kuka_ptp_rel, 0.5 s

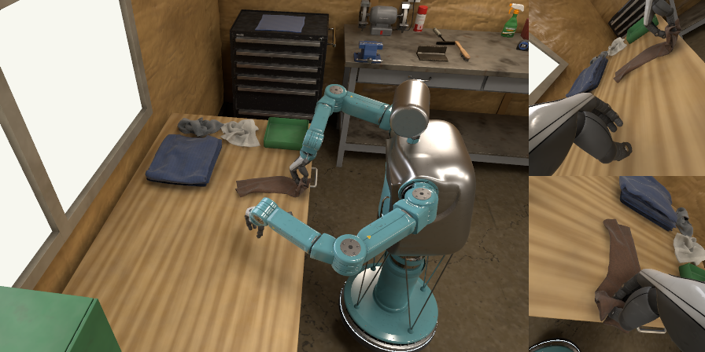R joints 110 25 -100 107 82 -85 111, 472 -68 881, -36 19 -91, 81 -42 -41, 0, tips 14 44 122, 21 57 125, 3 57 124. L joints 92 48 -76 79 99 -62 -29, 619 240 903, 0 0 -100, -57 82 0, 31, tips 15 -24 124, 21 -70 125, 4 -70 125. Torso joints 210. Base. Camera 444 1211 1979, 11 -76 -64, -99 -15 1

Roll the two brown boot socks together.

R: PTP_REL {A1 -4.23, A2 1.58, A3 3.41, A4 -11.64, A5 10.32, A6 0.68, A7 -13.63}
L: GRIP(31.3)
